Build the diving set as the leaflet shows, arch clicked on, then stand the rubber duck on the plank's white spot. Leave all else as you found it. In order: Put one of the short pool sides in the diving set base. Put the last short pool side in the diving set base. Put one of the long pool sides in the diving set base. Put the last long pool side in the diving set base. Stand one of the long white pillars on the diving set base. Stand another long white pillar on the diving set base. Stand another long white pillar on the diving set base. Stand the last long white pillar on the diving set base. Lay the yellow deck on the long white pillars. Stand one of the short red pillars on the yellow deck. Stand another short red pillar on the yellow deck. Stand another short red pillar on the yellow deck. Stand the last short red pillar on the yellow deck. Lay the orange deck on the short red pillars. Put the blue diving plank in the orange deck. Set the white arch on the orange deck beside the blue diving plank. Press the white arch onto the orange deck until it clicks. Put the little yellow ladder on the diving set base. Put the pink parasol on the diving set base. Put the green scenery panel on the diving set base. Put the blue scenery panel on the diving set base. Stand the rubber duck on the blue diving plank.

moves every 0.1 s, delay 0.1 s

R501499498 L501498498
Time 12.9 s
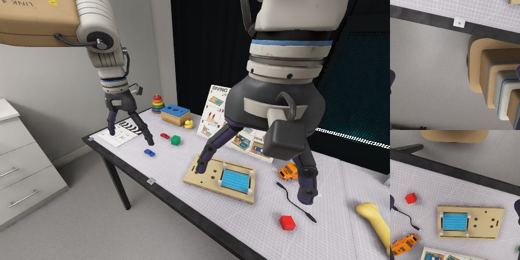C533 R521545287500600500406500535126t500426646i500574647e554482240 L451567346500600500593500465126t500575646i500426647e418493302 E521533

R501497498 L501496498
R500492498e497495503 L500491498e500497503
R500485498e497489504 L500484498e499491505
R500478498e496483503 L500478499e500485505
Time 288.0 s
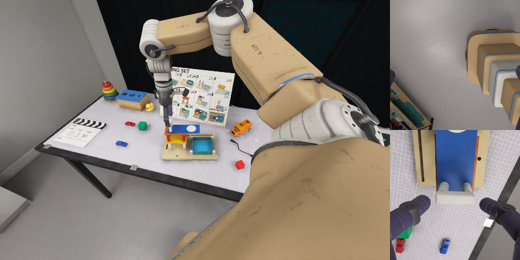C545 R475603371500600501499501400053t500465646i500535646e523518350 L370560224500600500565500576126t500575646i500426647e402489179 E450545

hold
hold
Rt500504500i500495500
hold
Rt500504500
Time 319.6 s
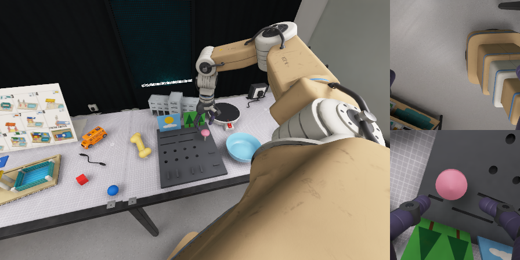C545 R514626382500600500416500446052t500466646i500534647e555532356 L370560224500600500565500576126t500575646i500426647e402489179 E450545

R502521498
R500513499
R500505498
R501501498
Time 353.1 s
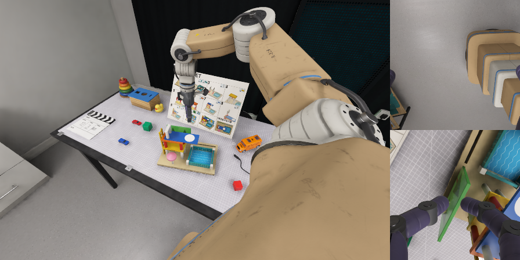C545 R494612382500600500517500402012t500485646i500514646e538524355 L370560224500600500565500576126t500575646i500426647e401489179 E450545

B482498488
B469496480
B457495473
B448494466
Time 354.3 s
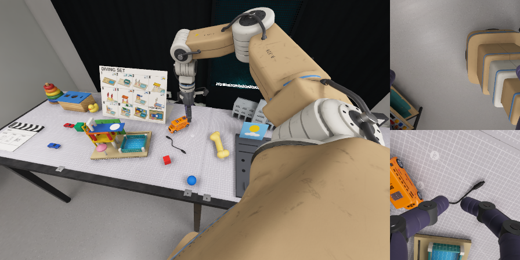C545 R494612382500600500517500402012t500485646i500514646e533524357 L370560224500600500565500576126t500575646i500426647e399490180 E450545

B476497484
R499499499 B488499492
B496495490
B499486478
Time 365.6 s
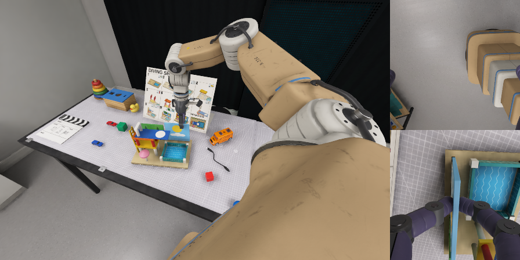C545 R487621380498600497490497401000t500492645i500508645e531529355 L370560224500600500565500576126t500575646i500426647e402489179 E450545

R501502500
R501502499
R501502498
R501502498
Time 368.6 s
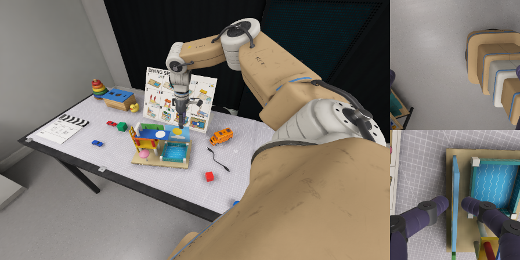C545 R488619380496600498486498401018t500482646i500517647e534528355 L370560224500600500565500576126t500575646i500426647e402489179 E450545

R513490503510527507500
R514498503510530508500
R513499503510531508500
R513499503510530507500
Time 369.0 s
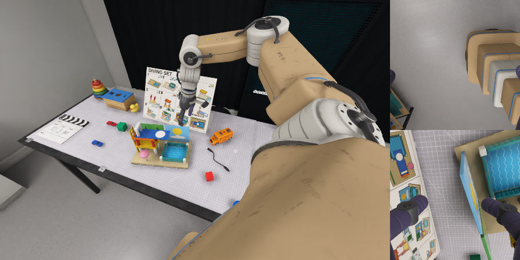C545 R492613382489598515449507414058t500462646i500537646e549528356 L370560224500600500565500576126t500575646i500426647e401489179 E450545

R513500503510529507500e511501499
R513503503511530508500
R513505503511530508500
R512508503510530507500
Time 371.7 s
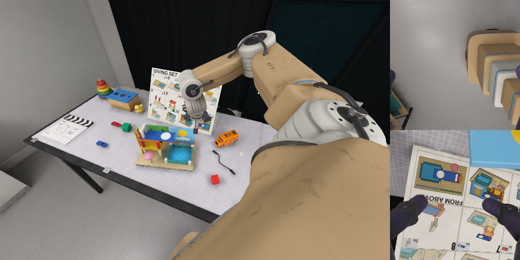C545 R505622389506582557401499511059t500462646i500538646e544535357 L370560225500600500565500576126t500575646i500426647e401489180 E450545

B534500515
B537500516
B541501518
B543501519
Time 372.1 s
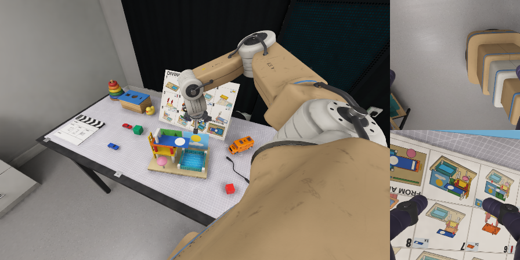C545 R505622389506582557401499511059t500462646i500538646e547535355 L370560224500600500565500576126t500575646i500426647e403489179 E450545

R500498498 B544500520
B547500521
B548501521
B546501520
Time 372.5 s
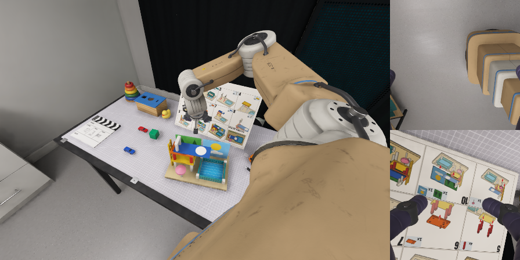C545 R505621388506582557401499511059t500462646i500538646e544535357 L370559224500600500565500576126t500575646i500426647e401489180 E450545

B545500520
B544500520
B543501519
B540501517
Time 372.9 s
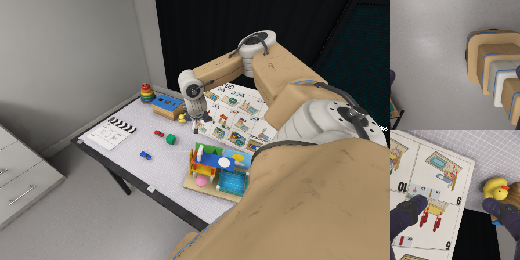C545 R505621388506582557401499511059t500462646i500538646e547535355 L370559224500600500565500576126t500575646i500426647e403489178 E450545

B536500516
B531500514
B527500512
B522500510
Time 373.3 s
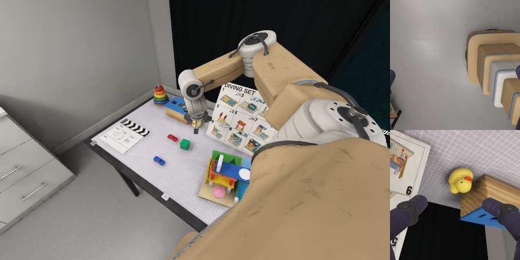C545 R506622388506582557401500511059t500462646i500538646e547535355 L370560224500600500565500576126t500575646i500426647e403489178 E450545

B517500508
B512500505
B506500502
hold
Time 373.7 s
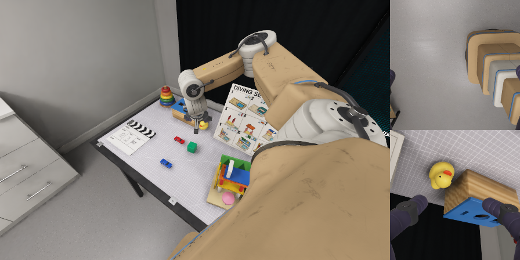C545 R506622388506582557401500511059t500462646i500538646e545535357 L370560224500600500565500576126t500575646i500426647e402489179 E450545

hold
hold
hold
R501499501
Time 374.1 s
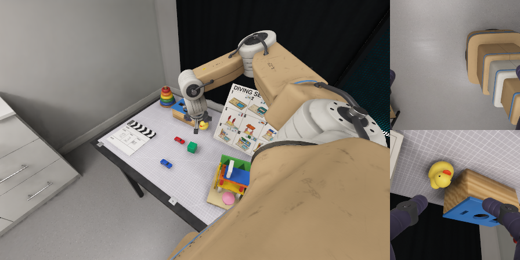C545 R505621388506582557401499511059t500462646i500538646e544535357 L370560224500600500565500576126t500575646i500426647e401489179 E450545

R505499509
R510500520
R516503532
R519508540500499500500
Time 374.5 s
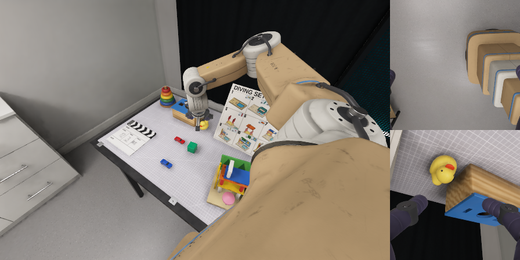C545 R508622394506582557401500511059t500462646i500538646e548536357 L370560224500600500565500576126t500575646i500426647e402489179 E450545

R517520536
R513531528
R508540516
R503542505
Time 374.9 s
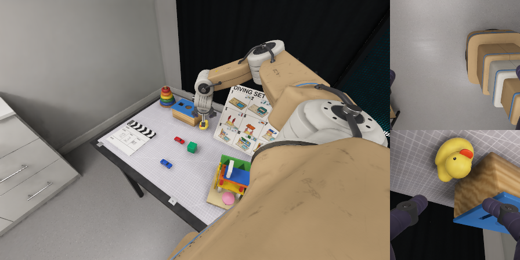C545 R514631408506582556401500510059t500462646i500538646e553541357 L370560224500600500565500576126t500575646i500426647e401489179 E450545

R500535499
R500527497
R500519497
R500512498
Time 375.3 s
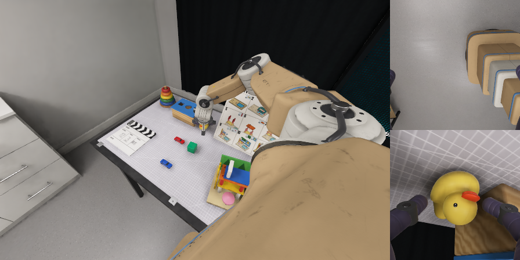C545 R515647409506582557401500510059t500462646i500537646e549549356 L370560224500600500565500576126t500575646i500426647e402489179 E450545

R500506498
hold
hold
Rt500505500i500495500
hold
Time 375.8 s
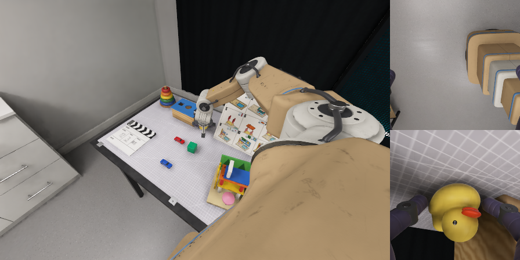C545 R515650409505582557400500510059t500462646i500537646e547551356 L370560224500600500565500576126t500575646i500426647e402489179 E450545

Rt500505500i500495500
Rt500505500i500495500
Rt500503500
Rt500503499i500495499
Rt500503499
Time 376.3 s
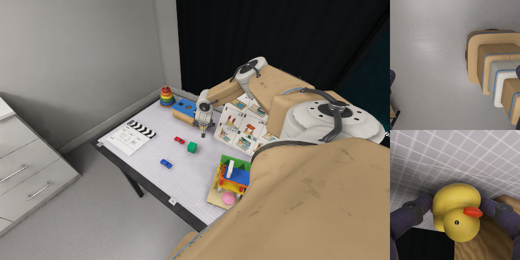C545 R515650409505582557400500510047t500468646i500532646e547551356 L370560224500600500565500576126t500575646i500426647e402489179 E450545

Ri500496499
Rt500503500
Ri500497500
hold
R500497499i500496500
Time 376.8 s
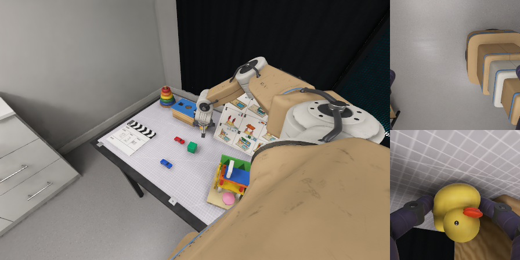C545 R515650409505582557400500510043t500470646i500530646e547551356 L370560224500600500565500576126t500575646i500426647e402489179 E450545

R500489499t500503500
R500478499
R500465499t500503499i500496499
R500454498
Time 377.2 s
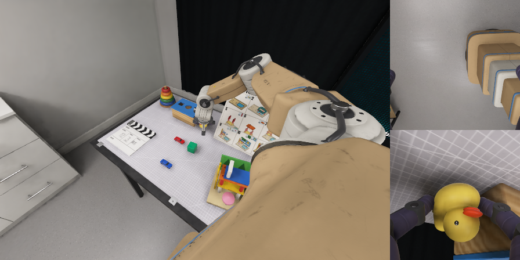C545 R515644409505582557400500510042t500471646i500529646e549549356 L370560224500600500565500576126t500575646i500426647e402489179 E450545

R499448496500497500500i500497500
R498449492500493499500i500498500
R495453483500484499500t500501500
R491461475500476499500i500498500
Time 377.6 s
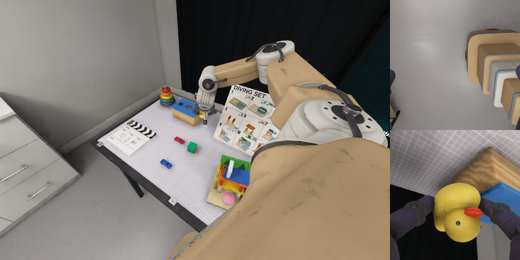C545 R514624406501582557400500502041t500471646i500529646e558540356 L370560224500600500565500576126t500575646i500426647e402489179 E450545

R489471471500471500500
R488477469500469500500
R488480468500468500500i500498500
R488481468500469500500
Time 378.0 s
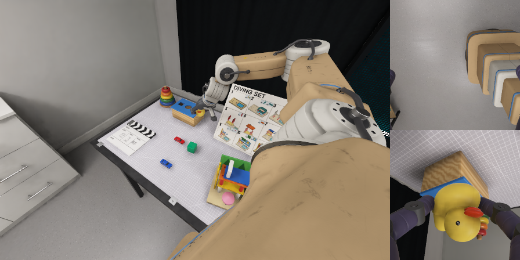C545 R509614396480582554406500466042t500471646i500530647e574538351 L370560224500600500565500576126t500575646i500426647e401489180 E450545

R487480468500468500500
R487481469500468500500
R487481469500468500500
R487481469499469500500t500501500
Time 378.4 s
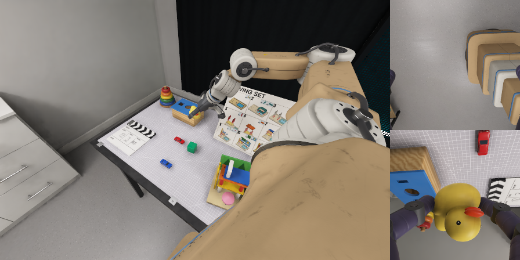C545 R503606383459582540430501428043t500471646i500530647e584539346 L370560224500600500565500576126t500575646i500426647e401489180 E450545

R488482472499471500500
R490484476500475501500
R492488481500481501500
R495491487499488500500
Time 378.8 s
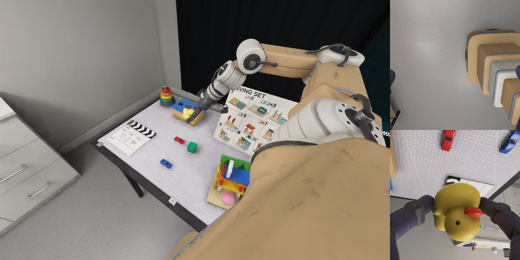C545 R497599370446582519468501405043t500470646i500530647e587539344 L370560224500600500565500576126t500575646i500426647e401489180 E450545

R497495493499494500500
R499497497500498500500
hold
hold
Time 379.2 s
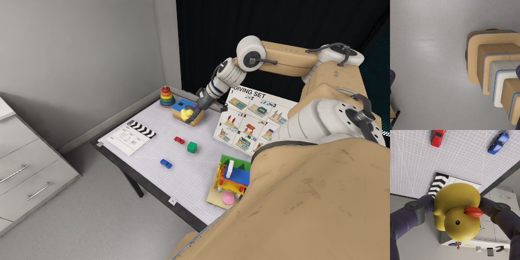C545 R496598368444582514476500403043t500470646i500530647e587539344 L370560224500600500565500576126t500575646i500426647e401489180 E450545

B500500499
B496504492
B489512479
B482520463
B476527450
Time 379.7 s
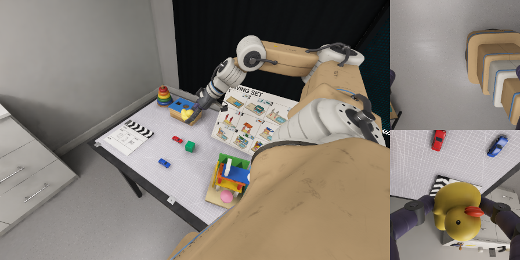C545 R496598367445582514476500403043t500470646i500530647e587539342 L370560224500600499565500576126t500575646i500426647e402489178 E450545

B470534438
B466538430
B465540427
B466539428
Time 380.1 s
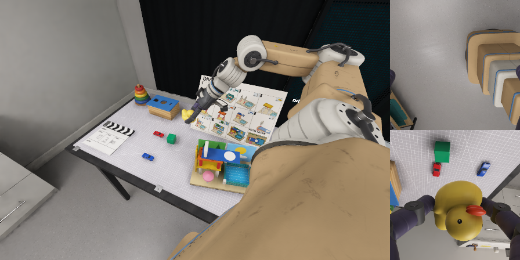C545 R496597368444582514476500403043t500470646i500530647e587539343 L370559224500600500565500576126t500575646i500426647e401489179 E450545

B467537432
B470533439
B475528450
B482520464
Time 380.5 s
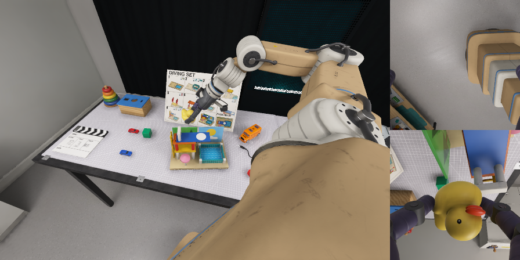C545 R496597368444582514476500403043t500470646i500530647e587539344 L370560225500600500565500576126t500575646i500426647e401489181 E450545

B490511480
hold
hold
hold
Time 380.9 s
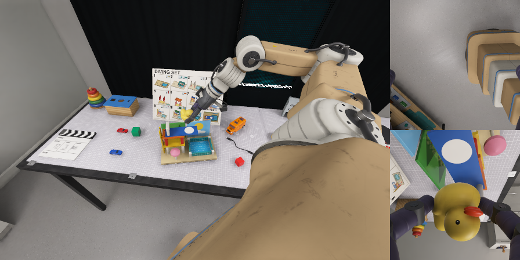C545 R496597369445582514476500403043t500470646i500530647e587539345 L370560225500600500565500576126t500575646i500426647e401490181 E450545

hold
hold
hold
hold
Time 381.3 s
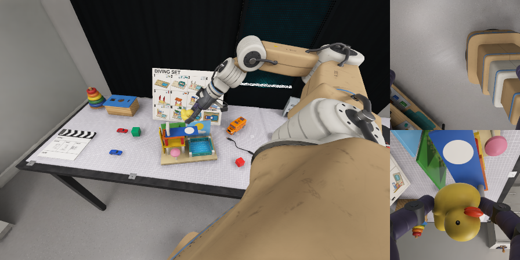C545 R496597368444582514476500403043t500470646i500530647e587539344 L370560224500600500565500576126t500575646i500426647e401489180 E450545

hold
hold
hold
R501510498498501502500
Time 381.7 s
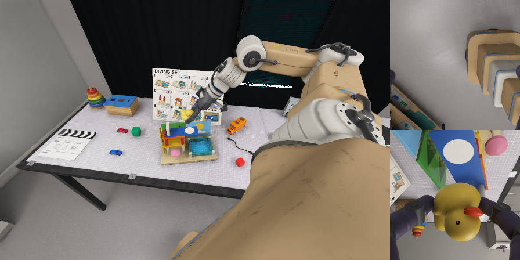C545 R496598368444582514476500403043t500470646i500530647e587539344 L370560224500600500565500576126t500575646i500426647e401489180 E450545

R501523498496503503500
R502527498496503503500
R501525497496502503500
R501518498498502502500
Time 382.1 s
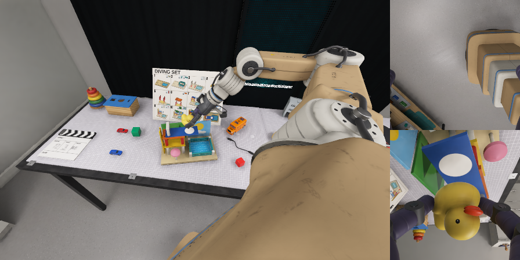C545 R496605368442581512473495404043t500470646i500530647e588540343 L370560224500600500565500576126t500575646i500426647e401489180 E450545

R501511498
R501507498
R500505498
R500502499
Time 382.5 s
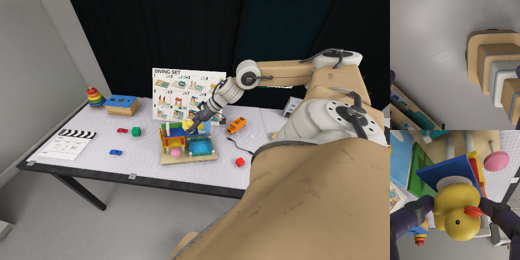C545 R496612367441580511471493404043t500470646i500530647e588541343 L370560224500600500565500576126t500575646i500426647e401489180 E450545

hold
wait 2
Rt500501500i500499500
Rt500496500i500504500
Rt500491500i500509500
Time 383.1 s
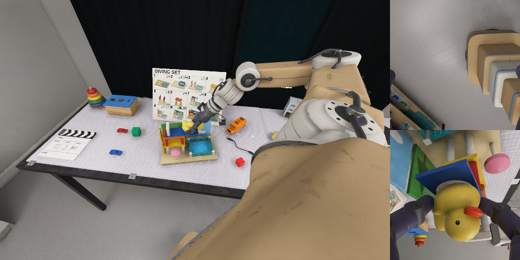C545 R496613368441580512471493404044t500470646i500530647e588541343 L370560224500600500565500576126t500575646i500426647e401489180 E450545

Rt500490500i500509500
hold
hold
hold
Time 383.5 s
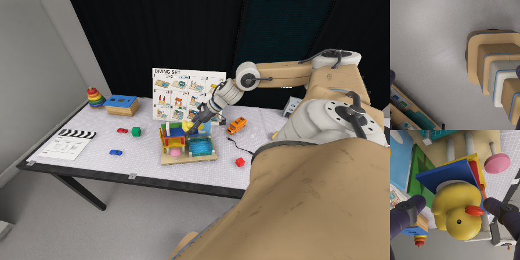C545 R496613368441580512471493404063t500460646i500539647e588541343 L370560224500600500565500576126t500575646i500426647e401489180 E450545

hold
R500495499
R500487499
R500475498
R501463498
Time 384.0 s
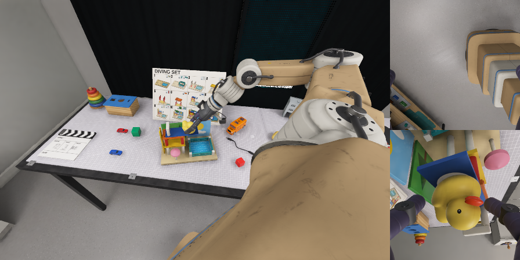C545 R496610368441580512471493404064t500459646i500540647e588541343 L370560224500600500565500576126t500575646i500426647e401489180 E450545

R490460495
R473468490
R458480485
R449489483
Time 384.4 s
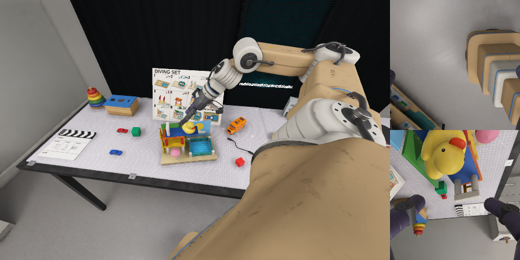C545 R489596365441580512471493404064t500459646i500540647e585539345 L370560224500600500565500576126t500575646i500426647e401489180 E450545

R446493481e447484522
R446495480e444485518
R449495480e444485512
R454496482e448489507
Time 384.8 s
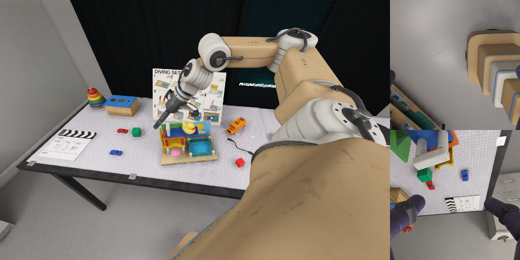C545 R467595358442580511472493404064t500459646i500540647e564533354 L370560224500600500565500576126t500575646i500426647e401490179 E450545

R462495486
R473496489
R486498494
R494498497
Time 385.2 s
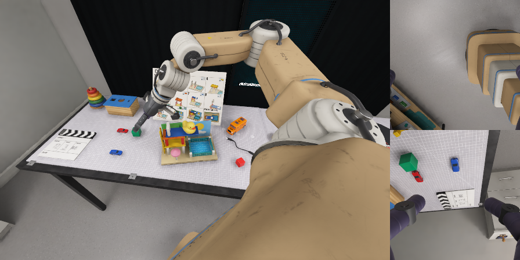C545 R453593353442580512471493404064t500459646i500540647e547529356 L370560224500600500565500576126t500575646i500426647e402489179 E450545

hold
hold
hold
hold
